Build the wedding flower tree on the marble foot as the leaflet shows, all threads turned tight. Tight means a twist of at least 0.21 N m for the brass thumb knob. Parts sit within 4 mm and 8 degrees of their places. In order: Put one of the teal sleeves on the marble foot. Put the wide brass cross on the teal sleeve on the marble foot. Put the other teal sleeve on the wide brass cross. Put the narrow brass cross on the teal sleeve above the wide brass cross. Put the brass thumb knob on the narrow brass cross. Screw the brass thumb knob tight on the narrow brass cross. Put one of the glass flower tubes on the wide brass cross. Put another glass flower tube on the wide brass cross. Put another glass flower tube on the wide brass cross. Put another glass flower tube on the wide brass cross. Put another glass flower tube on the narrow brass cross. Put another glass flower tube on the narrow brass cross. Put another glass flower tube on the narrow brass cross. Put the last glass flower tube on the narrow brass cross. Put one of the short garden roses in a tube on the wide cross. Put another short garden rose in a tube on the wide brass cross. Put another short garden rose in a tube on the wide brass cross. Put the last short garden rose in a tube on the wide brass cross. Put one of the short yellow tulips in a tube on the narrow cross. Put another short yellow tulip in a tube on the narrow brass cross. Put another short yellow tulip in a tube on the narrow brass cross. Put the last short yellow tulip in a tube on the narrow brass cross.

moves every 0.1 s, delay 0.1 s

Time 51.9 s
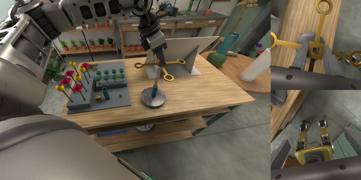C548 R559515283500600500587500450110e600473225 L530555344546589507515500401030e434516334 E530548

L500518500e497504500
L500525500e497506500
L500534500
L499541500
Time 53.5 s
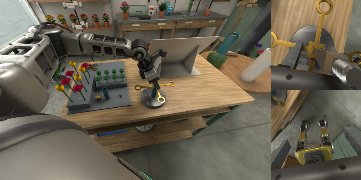C548 R559515283500600500587500450110e600473225 L530588344546589507516500401052e434529334 E530548

L497495500
L492485499
L482477498500502500500
L469473498500505500500e469488487
L458480498500509499500e459492481
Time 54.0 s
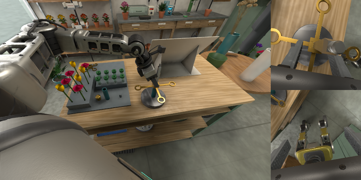C548 R559515283500600500587500450110e600473225 L527582344546589507515500401052e430527333 E530548

L450495499500514499500e455501476
L446507501500517499500e456506472
L446511502500518499500
L446513501500519500500
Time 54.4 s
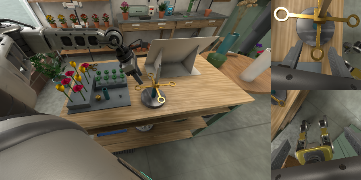C548 R559516283500600500587500450110e600473225 L504579343548588497494500400052e407527320 E530548

L445514501500519500500
L445513501500519500500
L445513502500518499500
L446513502499518499500
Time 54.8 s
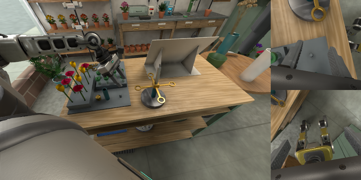C548 R559516283500600500587500450110e600473225 L480585344546587484467500406052e396528309 E530548

L448513501499518500500
L456510501500516500500
L467508501500512500500
L480505500500507500500
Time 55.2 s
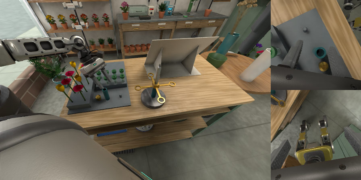C548 R559516283500600500587500450110e600473225 L460589345542587473446500416052e393528304 E530548

L491503500
hold
hold
hold
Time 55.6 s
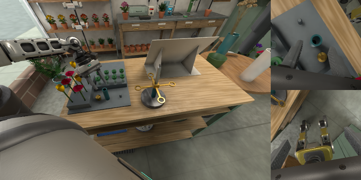C548 R559516283500600500587500450110e600473225 L456591345541587471443500418052e392527303 E530548

L504508498
L508517495500501500500
L510522493
L510522494
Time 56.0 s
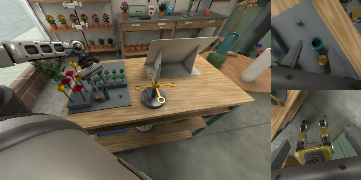C548 R559516283500600500587500450110e600473225 L459596343541587471442500419052e393528305 E530548

L507516495
L504510497
L502504499
hold
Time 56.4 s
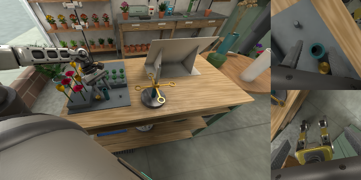C548 R559516283500600500587500450110e600473225 L461601341541587471442500419052e394529306 E530548

hold
L500500500500500500460
L500500500500500500460
L500500500500500500460
L500500500500500500475
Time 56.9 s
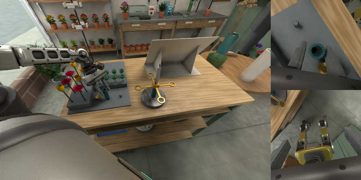C548 R559516283500600500587500450110e600473225 L461601341541587471442500419025e394529306 E530548

hold
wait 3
L500489500
L501477500
L507467500501497500500
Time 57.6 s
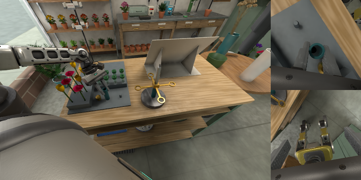C548 R559516283500600500587500450110e600473225 L461598341541587471442500419025e394528305 E530548

L515462500500494500500
L526460501500490500500
L536460502500486500500
L542461502500483500500
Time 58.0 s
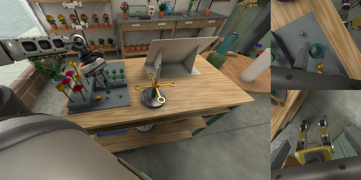C548 R559516283500600500587500450110e600473225 L469582342543587476451500413025e394527306 E530548

L544462502500482500500
L545463501500481499500
Re500501500 L545464502500481499500e519491522
L545465502499481499500
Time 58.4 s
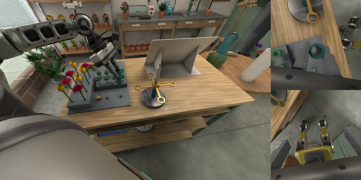C548 R559516283500600500587500450110e600473225 L488566342548587489476501403025e400525314 E530548

L546465502499481500500
L545466502500481500500
L545465503500481500500
L545465502500481499500
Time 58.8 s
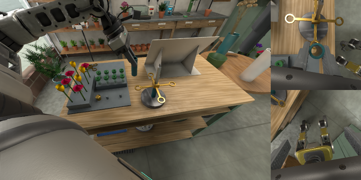C548 R559515283500600500587500450110e600473225 L507551343549587502503500400025e414519325 E530548

L544467502500481499500e540474518
L541471502500482499500e541474514
L536478502500484500500
L525491501500489500500
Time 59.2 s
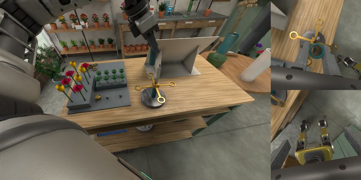C548 R559516283500600500587500450110e600473225 L525538344547587515529500404025e432509331 E530548

L514501501500494499500
L505504501500497499500
hold
hold
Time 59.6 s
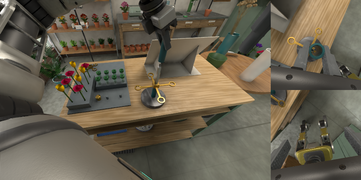C548 R559516283500600500587500450110e600473225 L531538344546587519538500407025e435508332 E530548

hold
L499506499
L498511499500501500500
L498514499
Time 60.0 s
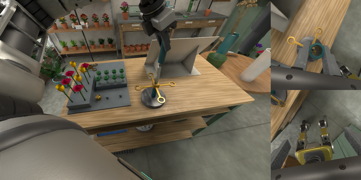C548 R559516283500600500587500450110e600473225 L530540344546587519537500407025e435509332 E530548

L499514500
L500514500
L500515500
L500521500
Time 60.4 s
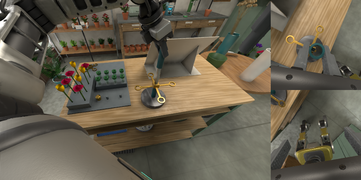C548 R559516283500600500587500450110e600473225 L530546344547586519537500407025e434512333 E530548

L500529500
L500534500
L500537500
L500535500e499511501
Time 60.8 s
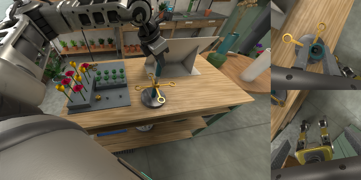C548 R559516283500600500587500450110e600473225 L530560344546587519537500407025e433518333 E530548

L500530500e501509501
L499521500e499506500
L499513500
L500505500
